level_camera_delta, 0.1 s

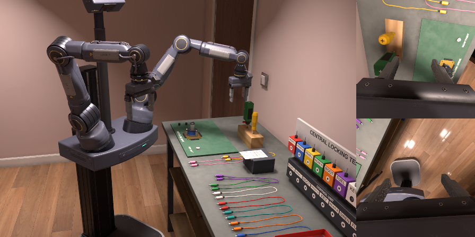R -141 456 1236, 0 100 0, -60 0 -80, 110. L 326 559 1727, -1 100 0, -97 -1 -26, 70. Base. Camera 830, 0 36 93, 100 -1 0

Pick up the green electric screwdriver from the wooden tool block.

R500500500 L539509541500503499500 B500500500
